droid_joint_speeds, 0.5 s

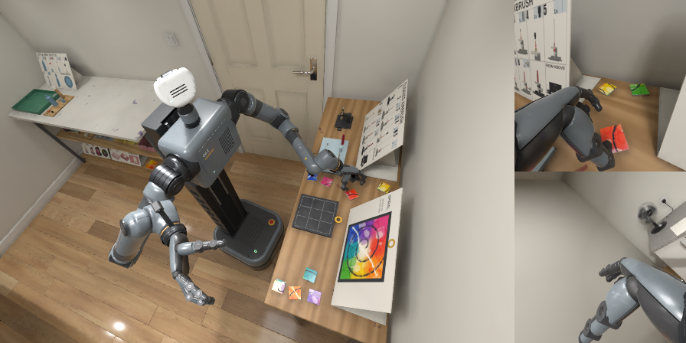R joints -15 63 62 137 -132 70 -54, 460 -400 564, 96 28 -3, 28 -96 -7, 96, tips 17 -13 122, 29 106 123, 6 107 125, -18 107 121. L joints 16 39 -36 98 3 -69 110, 622 247 42, 33 -30 -90, -57 -82 7, 37, tips 17 -10 114, 27 -83 115, 6 -44 75, -13 -40 67. Torso joints 731. Base. Camera 709 -417 1120, -42 42 -81, 85 49 -19

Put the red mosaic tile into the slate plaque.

[0.00, 0.00, 0.00, 0.00, 0.00, 0.00, 0.00, 0.00, 0.000, 0.000, 0.000, 0.000, 0.000, 0.000, 0.000, 0.000, 0.000, 0.000, 0.000, 0.000, -0.01, -0.02, -0.01, -0.01, -0.04, 0.00, 0.03, 0.61, 0.000, 0.000, 0.000, 0.000, 0.000, 0.000, 0.000, 0.000, 0.000, 0.000, 0.000, 0.000, 0.000, 0.000, 0.000, 0.000]
